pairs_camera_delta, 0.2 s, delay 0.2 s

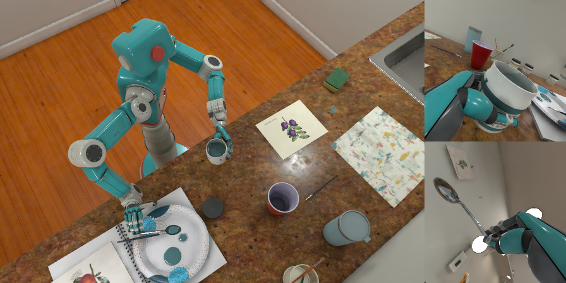R -205 253 848, 29 84 -46, 15 -51 -84, 0, tips 10 25 82, 14 34 83, 2 33 82, -9 32 81, -18 30 72. L 17 34 1014, -48 86 -17, -87 -44 21, 63, tips 8 7 81, 14 -70 82, 2 -68 83, -8 -70 81, -19 -69 67. Camera 1028, 0 -44 -90

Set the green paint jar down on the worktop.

R: position x=+6 y=+5 z=+9 rotation rx=+5.1 ry=-12.6 rz=+7.9 thumb thumb_x=+0 thumb_y=+10 thumb_z=-3 index index_x=-1 index_y=-6 index_z=-2 middle middle_x=+0 middle_y=+0 middle_z=+0 ring ring_x=+1 ring_y=-3 ring_z=-1 | L: position x=-29 y=+36 z=+5 rotation rx=-4.3 ry=-2.2 rz=+1.6 grip=-13 thumb thumb_x=+5 thumb_y=-52 thumb_z=-9 index index_x=-1 index_y=+30 index_z=+2 middle middle_x=+0 middle_y=+16 middle_z=-1 ring ring_x=+0 ring_y=+6 ring_z=+1 little little_x=+0 little_y=+0 little_z=+0
